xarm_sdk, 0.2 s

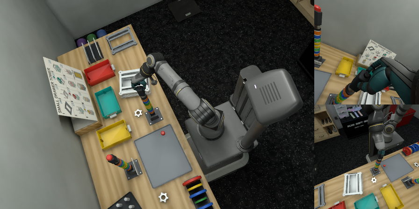R 326 -273 1161, 9 18 -98, 92 -40 1, 14, tips 13 21 104, 14 57 105, 6 37 53. Base. Camera 290 330 2268, -1 -40 -92, -91 38 -16
arm.set_servo_cartesian([326.2, -272.9, 1161.3, 179.2, -11.4, 66.5])
arm.set_gripper_position(142)
arm.move_thumb(13.3, 21.2, 104.0)
arm.move_index(13.9, 57.2, 105.3)
arm.move_middle(5.7, 37.4, 52.9)
base.move(0.0, 0.0, 0.0)

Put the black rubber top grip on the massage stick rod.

arm.set_servo_cartesian([326.0, -272.3, 1157.6, 179.2, -11.4, 66.5])
arm.set_gripper_position(2)
arm.move_thumb(16.6, 48.3, 93.9)
arm.move_index(17.4, 29.4, 93.8)
arm.move_middle(5.8, 37.4, 52.9)
base.move(0.2, 0.1, 0.0)
